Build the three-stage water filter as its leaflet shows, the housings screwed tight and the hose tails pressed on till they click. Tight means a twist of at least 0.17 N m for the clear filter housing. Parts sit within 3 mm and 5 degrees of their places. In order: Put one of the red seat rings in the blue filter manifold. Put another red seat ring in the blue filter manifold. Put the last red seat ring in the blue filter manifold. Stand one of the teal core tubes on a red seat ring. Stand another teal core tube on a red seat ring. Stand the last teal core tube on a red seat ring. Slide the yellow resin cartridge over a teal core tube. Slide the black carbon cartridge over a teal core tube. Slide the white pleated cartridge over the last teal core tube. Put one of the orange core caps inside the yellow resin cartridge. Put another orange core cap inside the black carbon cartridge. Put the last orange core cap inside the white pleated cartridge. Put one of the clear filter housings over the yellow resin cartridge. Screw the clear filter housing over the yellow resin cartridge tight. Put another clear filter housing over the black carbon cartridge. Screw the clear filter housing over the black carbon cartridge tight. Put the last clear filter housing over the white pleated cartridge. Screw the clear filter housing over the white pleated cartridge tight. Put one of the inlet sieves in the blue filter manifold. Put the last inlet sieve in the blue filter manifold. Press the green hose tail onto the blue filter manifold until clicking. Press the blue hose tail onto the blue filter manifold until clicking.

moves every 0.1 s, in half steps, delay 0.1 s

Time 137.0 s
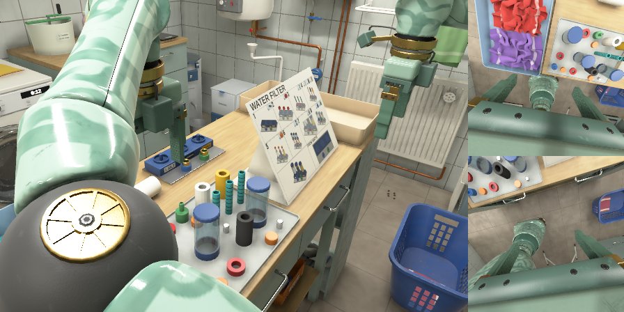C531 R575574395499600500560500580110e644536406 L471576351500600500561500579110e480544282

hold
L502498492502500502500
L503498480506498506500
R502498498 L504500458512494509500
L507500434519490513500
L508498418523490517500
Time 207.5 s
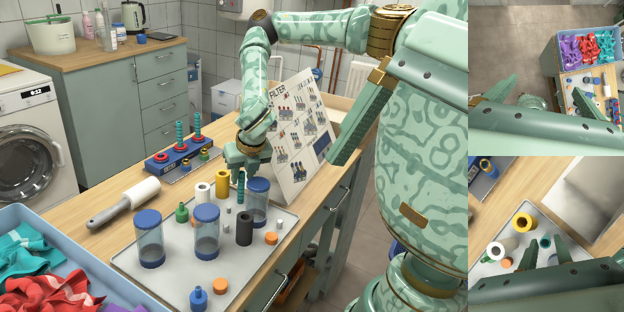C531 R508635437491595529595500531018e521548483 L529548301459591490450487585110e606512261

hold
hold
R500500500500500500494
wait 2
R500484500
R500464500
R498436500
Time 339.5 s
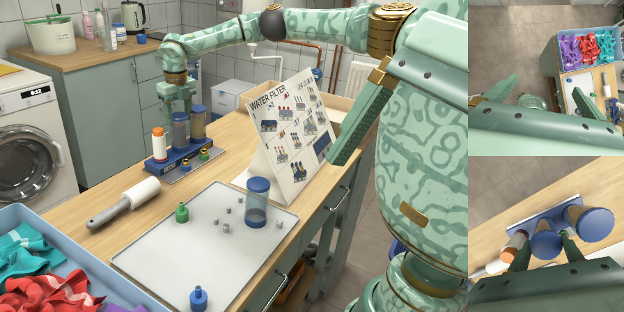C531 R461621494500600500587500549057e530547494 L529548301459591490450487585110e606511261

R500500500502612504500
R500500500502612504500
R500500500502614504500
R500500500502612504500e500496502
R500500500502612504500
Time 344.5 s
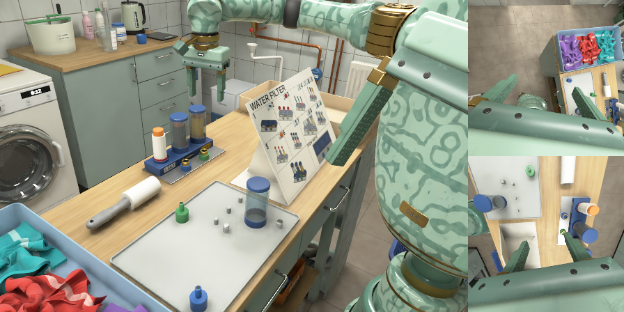C531 R488587457499600500405499531070e542540504 L529548301459591490450487585110e606511261

R544490442500462498500
R544490442500460498500
R542490442498460498500
R542490442498462498500
R544492442498462498500
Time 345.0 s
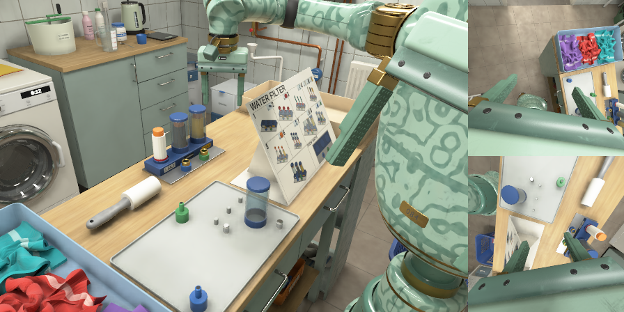C531 R498585444500600500400500500070e539540501 L529548301459591490450487585110e606511261

R544496444500462500500
R542502444500460500500e473492479
R542510442498460500500
R544524442498460498500
R544538444500462498500
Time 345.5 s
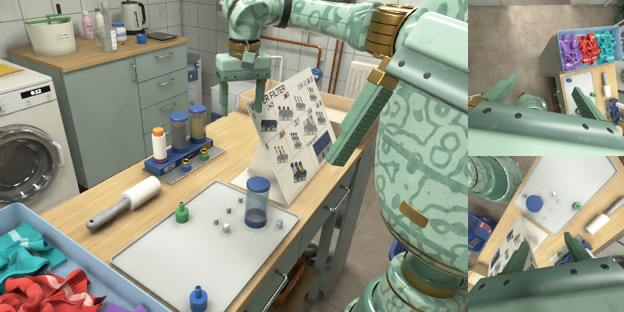C531 R509586429499600500406499465070e532539496 L529548301459591490450487585110e606512261

R540562448500466500500
R534584456498470500500
R525598471498478498500
R515600483498488500500
R508580496500496500500
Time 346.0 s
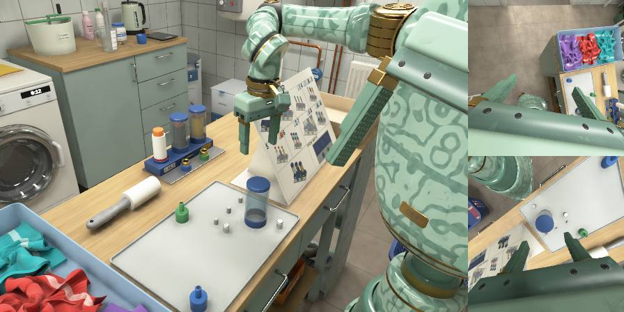C531 R517605417500600500419500441070e525547489 L529548301459591490450487585110e606512261

R504552500
R500526502
hold
hold
hold
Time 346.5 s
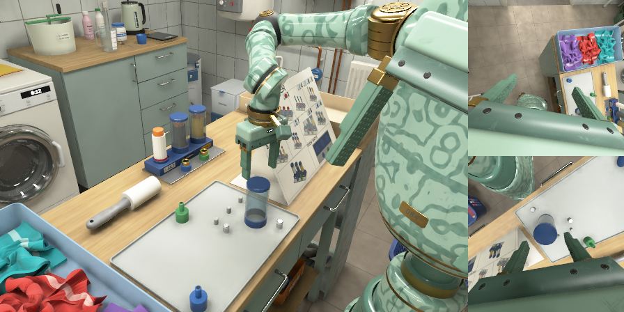C531 R517615417500600500419500441070e525550488 L529548301459591490450487585110e606512261

hold
R500516502
R500534506
R500552506e502514502
R500560506e500516496
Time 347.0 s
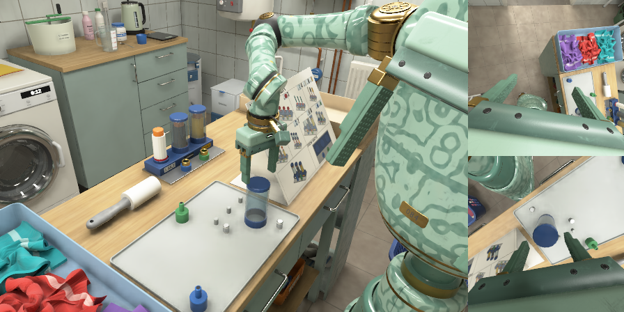C531 R517623418500600500419500441070e526552488 L529548301459591490450487585110e606512261

R502548502
R502530500
R500512500
hold
hold
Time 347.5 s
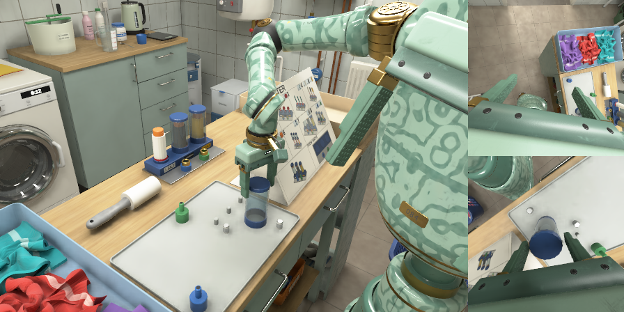C531 R517629418500600500419500441070e525555487 L529548301459591490450487585110e606511261

R500498500500500500481
hold
hold
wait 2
R502500500498500500492
hold
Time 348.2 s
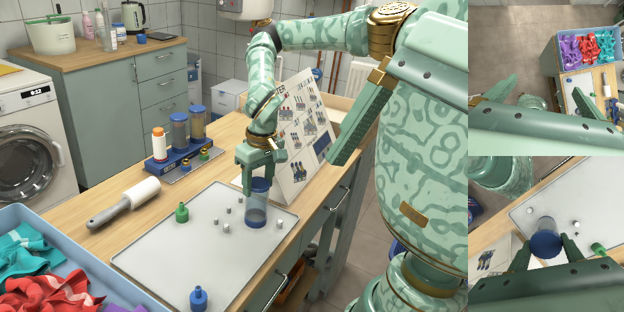C531 R517629418500600500419500441057e526555487 L529548301459591490450487585110e606511261

hold
R500500500500500500500
hold
R500496500
R500484500
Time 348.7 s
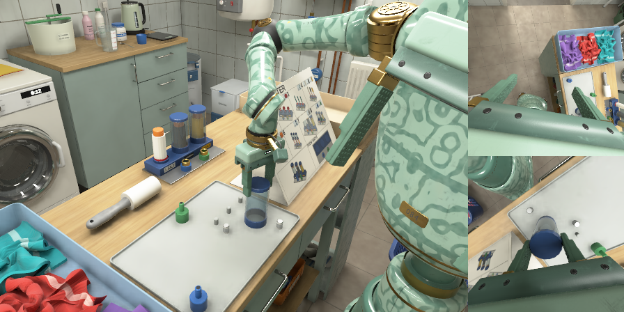C531 R517629418500600500419500441057e526555487 L529548301459591490450487585110e606512261

R498464502500498500500
R485438515500494500500
R467422529500486500500
R448430550500478500500
R435446565500472500500
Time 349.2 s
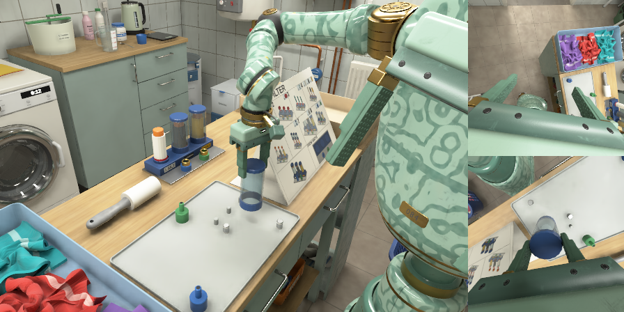C531 R511614424500600500425500434057e529547493 L529548301459591490450487585110e606511261

R425456573500470500500
R423460575500468500500
R423462575500468500500
R423460575502466500500
R425460573502466502500
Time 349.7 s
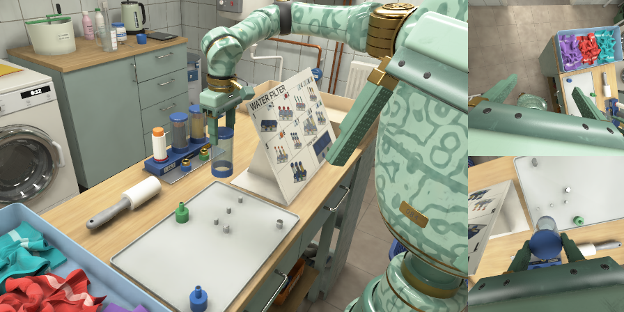C531 R491604444501600499447500415057e536543500 L529548301459591490450487585110e606512261

R425462573500468502500
R423460575500468502500
R423460575502466500500
R423460575502466500500
R423462573502468500500
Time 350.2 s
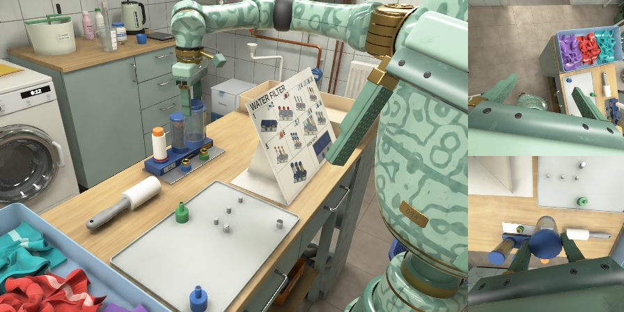C531 R472593463501600499474499403057e534540498 L529548301459591490450487585110e606511261

R425464573502468502500e467480471
R431472567502470502500
R452494546502478502500
R477518521
R492520506502496502500
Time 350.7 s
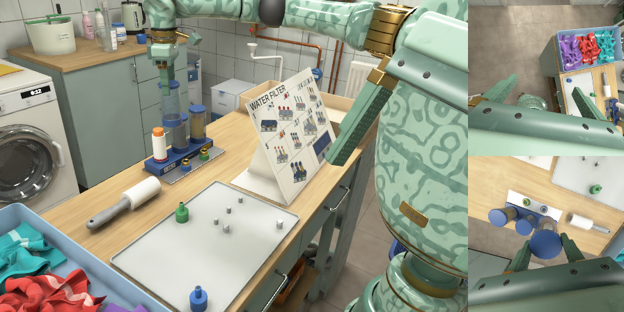C531 R457591477500600500495500400057e528538491 L529548301459591490450487585110e606511261

hold
hold
R502498500
hold
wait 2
R486500501
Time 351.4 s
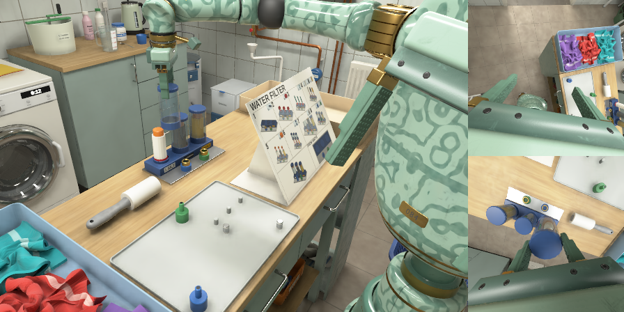C531 R457591477500600500495500400057e528538492 L529548301459591490450487585110e606511261

R468502499502500500500
R456506500
R454510500
R470520501
R488534501
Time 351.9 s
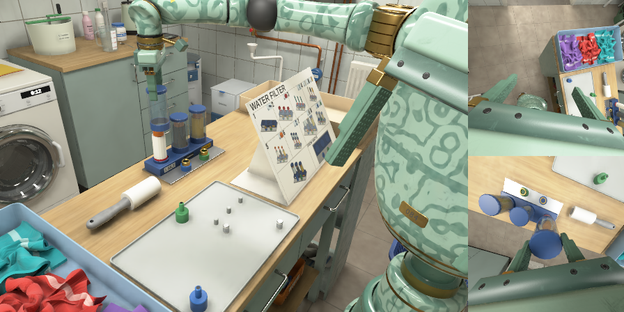C531 R448594477501600500495500400057e520539481 L529548301459591490450487585110e606511261

R500552502
R502568500
R500576500
R500576500
R502564500
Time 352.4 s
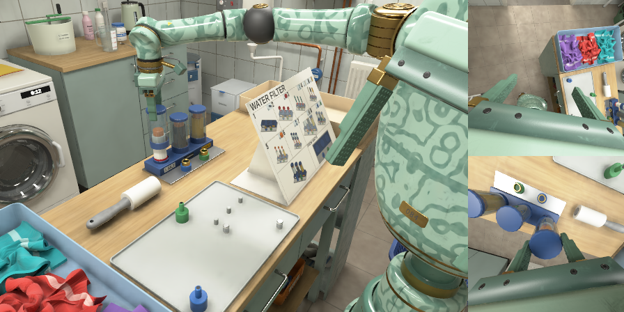C531 R447612477500600500495500400057e519547479 L529548301459591490450487585110e606512261

R502548500
R502528500
R502514500
R500504500
R500502498
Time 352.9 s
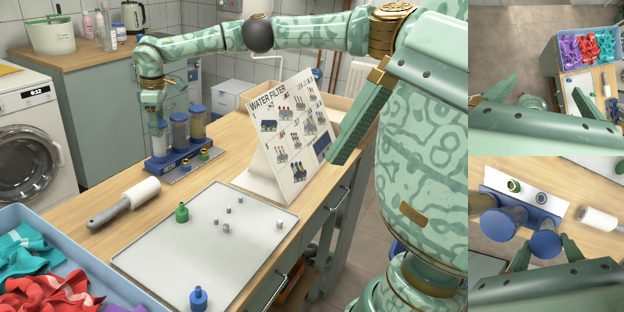C531 R447619477500600500495500400057e518551477 L529547301459591490450487585110e606511261

hold
hold
R500502498502542502500
R500502498502584502500
R502502498502602502500
R502502500502604502500
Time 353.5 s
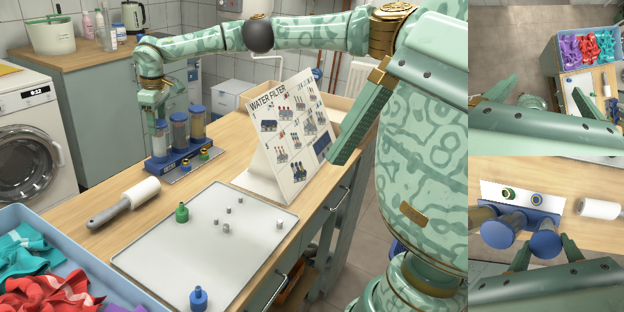C531 R447619477500600500459500409057e518551477 L529548301459591490450487585110e606512261

R502502500502606502500
R502502500502604502500
R502502500500606502500
R502502500500604502500
R502502500500604502500
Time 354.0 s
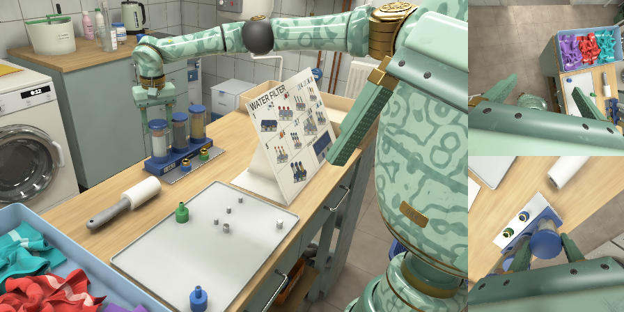C531 R448619478501600500402501480057e518552477 L529548301459591490450487585110e606511261

R502502498502606502500
R502502498502606502500
R502502498502606504500
R500502498502604504500
R500500500504604504500
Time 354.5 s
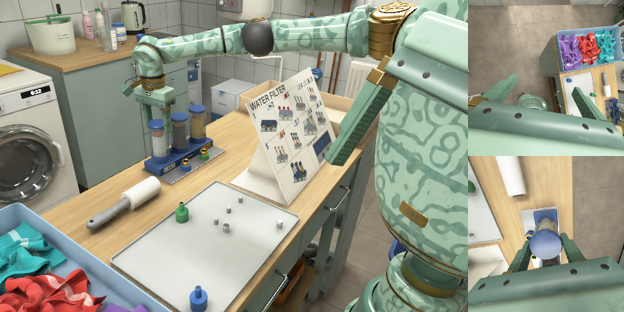C531 R448619478501600498426502567057e519553477 L529548301459591490450487585110e606511261

R500500500504606504500
R500500500504598504500
R500500500504564502500
hold
hold
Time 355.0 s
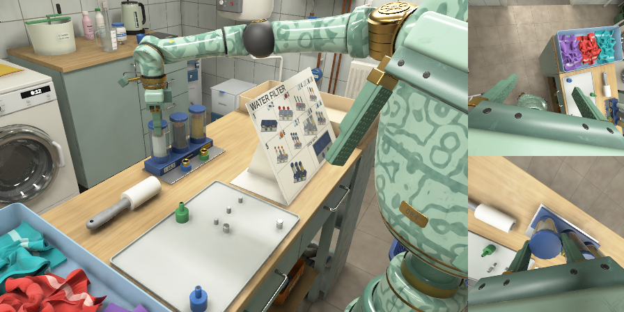C531 R448619477500600497491503600057e519554478 L529548301459591490450487585110e606511261

hold
R500500500504500500511
hold
R500500500
hold
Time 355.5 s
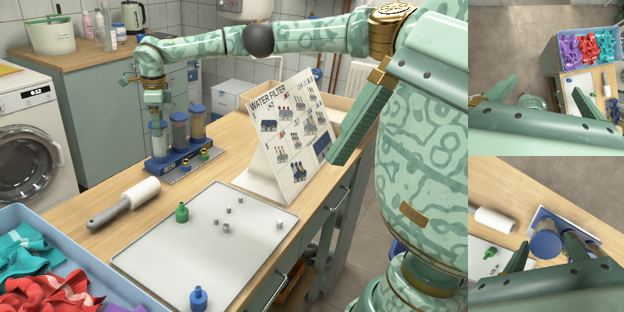C531 R448620477500600498491502600068e519554478 L529548301459591490450487585110e606511261

R502500502502476500500
R502498502500434500500
R500498500500400500500
R500498500500390498500
R500500500500386498500
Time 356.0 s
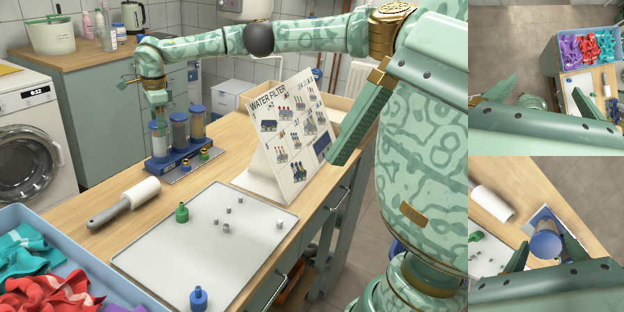C531 R448620477500600500435501576068e519553478 L529548301459591490450487585110e606511261

R500498500498388498500
R500498502498388498500
R500498502500388498500
R500500500500386500500
R500498498498386500500
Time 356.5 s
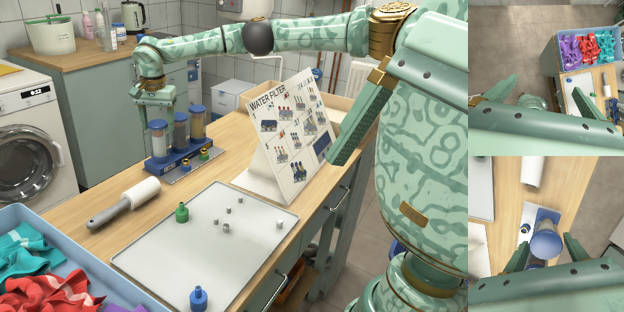C531 R448620478501600500400501495068e519552478 L529548301459591490450487585110e606511261

R502498500498388498500
R502498500500386498500
R500500502500386498500
R500500502500386498500
R500498500498386498500
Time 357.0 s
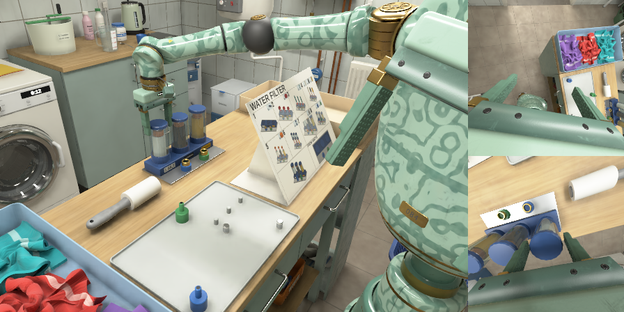C531 R448620477500600500462500408068e518551478 L529548301459591490450487585110e606511261

R500498500498388498500
R500498500498386498500
R502498500498386498500
R502498500500388498500
R500498500500386498500
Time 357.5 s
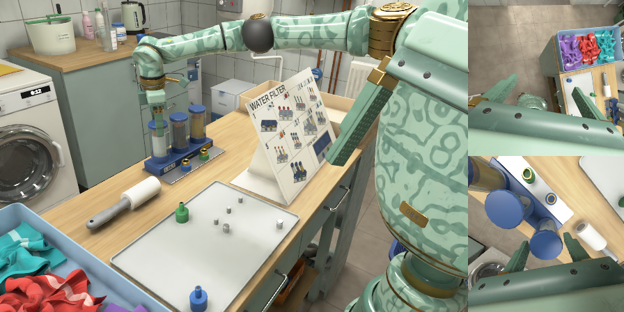C531 R448619477500600500550500414068e518550478 L529548301459591490450487585110e606511261

R500498500498388498500
R500498500498388498500
R502500502498386498500
R502500500500386498500
R500498500500388498500
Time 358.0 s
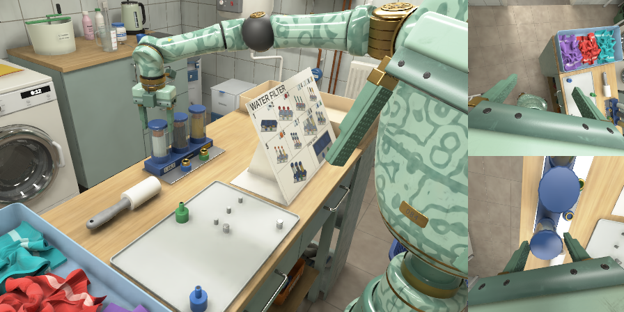C531 R448619477500600500600500498068e518549478 L529548301459591490450487585110e606511261

R500498500500386498500
R502498500498412498500
R502498500500454498500
R502500502500488500500
R500500500
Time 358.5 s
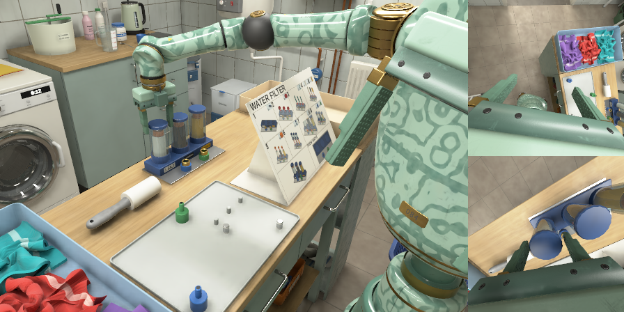C531 R448619477500600500577500564068e518549478 L529548301459591490450487585110e606511261

R500500500500502500484
hold
R502498500500500500500
hold
R502498500500524500500
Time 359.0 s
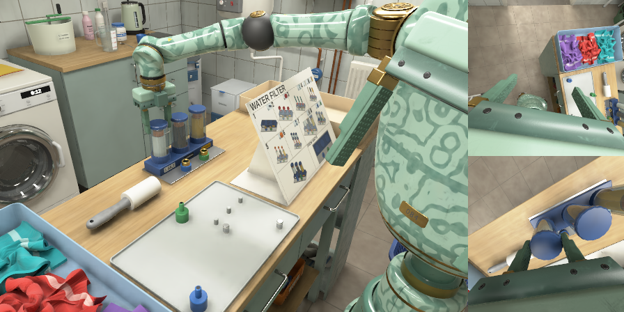C531 R447619477500600500577500564057e518549478 L529548301459591490450487585110e606511261

R502498500500568502494
R502500500500600502500
R502500500500612502500
R500500500500612502500
R500500500502612504500
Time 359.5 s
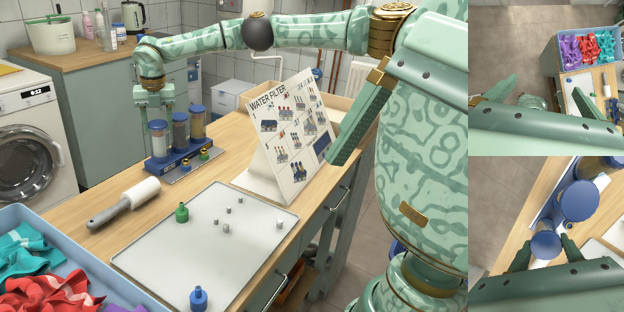C531 R448620477501600499599499488057e518550477 L529548301459591490450487585110e606511261

R500500500502614504500
R500500500502612504500
R500500500502610504500
R500500500504612504500
R500500500504612504500
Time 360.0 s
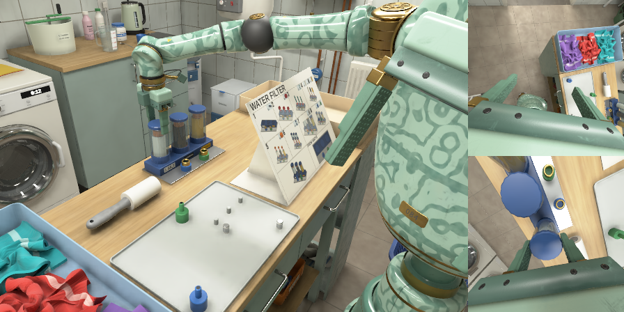C531 R448620477502600498550498414057e518551477 L529548301459591490450487585110e606511261

R498500500504612504500
R498500502506612504500
R498500502506612504500
R498500502506612502500
R500500502504612500500
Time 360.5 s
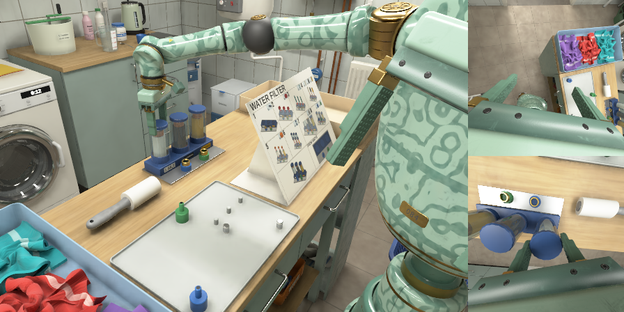C531 R448620477500600498453498412057e519552478 L529548301459591490450487585110e606512261

R500502502504612500500
R500502502504614500500
R500502502504614500500
R500502502504614500500
R500502502502614500500
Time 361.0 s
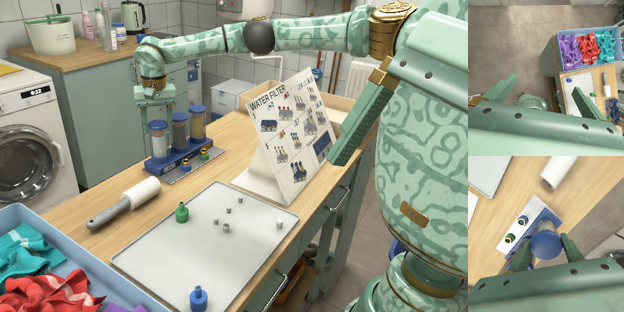C531 R447620477499600499400499493057e519553479 L529548301459591490450487585110e606511261

R500502502502614500500
R500502502502612500500
R500502502502614502500
R500502502500614502500
R500502502502612502500
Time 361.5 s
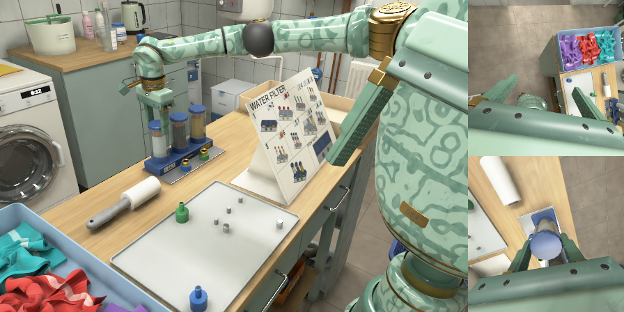C531 R447620477500600499451501587057e519554477 L529548301459591490450487585110e606511261

R500502502502588502500
R502502502502546502500
hold
hold
hold
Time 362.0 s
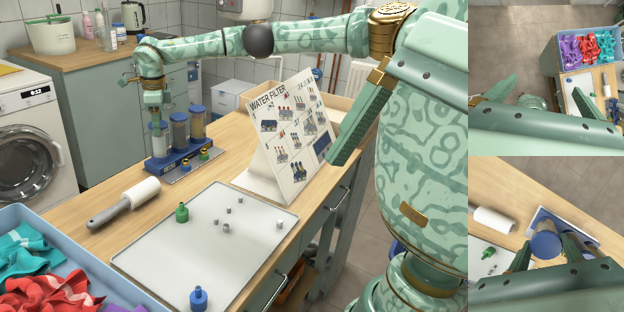C531 R447620477500600499489501599057e519554478 L529548301459591490450487585110e606511261

R502502502502498500512
hold
hold
R500498500502500502500
R500498500502476500500
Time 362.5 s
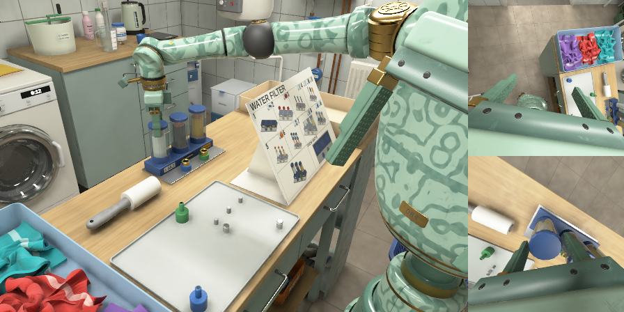C531 R448620478500600500489500599069e519554478 L529548301459591490450487585110e606512261

R500498500500432500500
R500498498498400498500
R500498500498390498500
R500500500500388498500
R502500500500388500500
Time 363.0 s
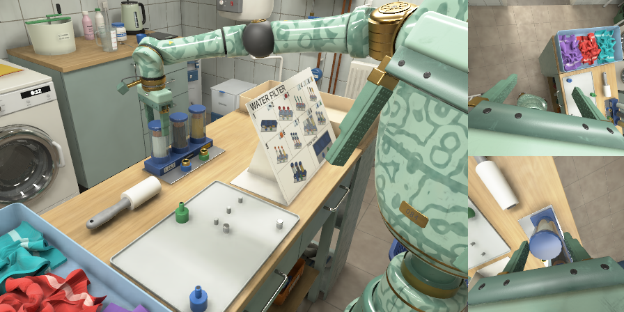C531 R447620478500600500420500561069e519553478 L529548301459591490450487585110e606511261

R502498500500386498500
R500498500498386498500
R500498500498390498500
R500500500500390498500
R502500500500388498500
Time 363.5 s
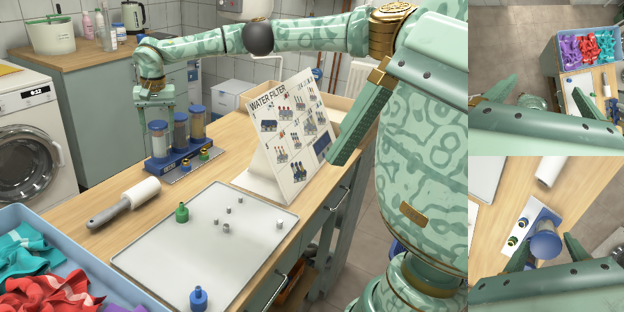C531 R447620477500600500406500465069e519552478 L529548301459591490450487585110e606511261

R502498500498386498500
R502498500498388500500
R500498500500386500500
R500500500500388498500
R500498500500388498500
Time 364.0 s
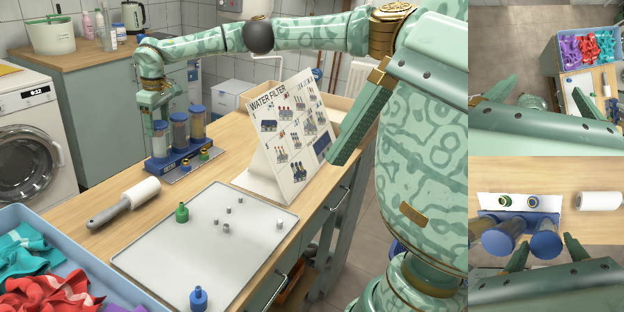C531 R448620477500600500481500402069e518551478 L529548301459591490450487585110e606511261

R500498500498388498500
R502498502498388498500
R502500500500386498500
R502500500500388498500
R500498500498388498500
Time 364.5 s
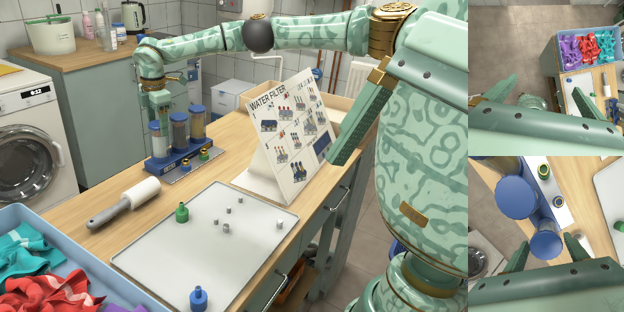C531 R448620477500600500580500440069e518551478 L529548301459591490450487585110e606511261

R500498500498388498500
R500498500500388498500
R502498500500388498500
R502500500500388498500
R502500500498388498500
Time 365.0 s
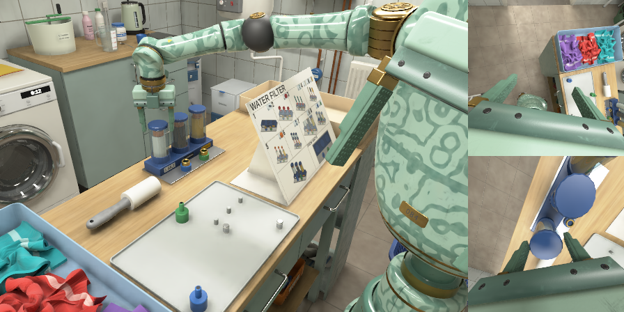C531 R448620477500600500596500526069e518550478 L529548301459591490450487585110e606511261

R500500500498412498500
R500498502500454500500
R502498500500488500500
R502498500
R500498500500500500484
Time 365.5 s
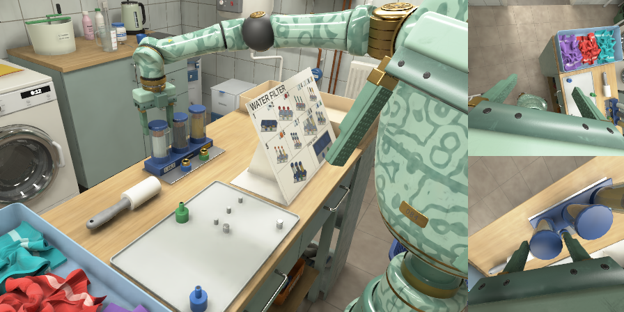C531 R448620477500600500579500562066e518550478 L529548301459591490450487585110e606511261

R500500500
hold
hold
R500500500500526500493
R500500500500568502504
R500500500500600502500
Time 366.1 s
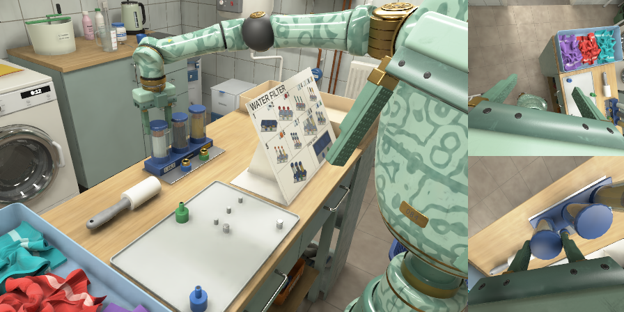C531 R448620477500600500586500552057e518550477 L529548301459591490450487585110e606512261

R500500500502612502500
R500500500502614504500
R500500500502612504500
R500500500502612504500
R500500500502612504500
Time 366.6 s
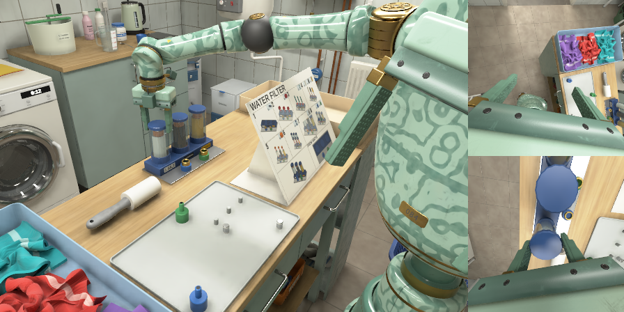C531 R448620477502600499585498447057e518551477 L529548301459591490450487585110e606511261

R500500500502614504500
R500500500504612504500
R500500500506612504500
R500500502506612504500
R500502502506612504500
